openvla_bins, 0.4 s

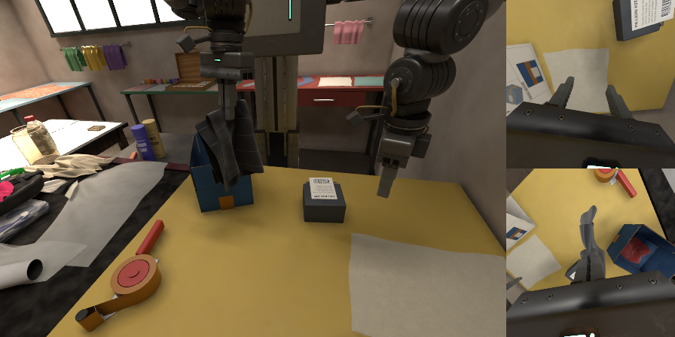R -56 -120 516, -3 90 43, -79 -29 55, 3. L 280 28 493, 8 83 55, 59 -49 65, 60. Base. Camera 1366, -8 -84 -54

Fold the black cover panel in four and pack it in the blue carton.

123 123 137 125 87 100 2 128 128 128 128 128 128 139 128 128 128
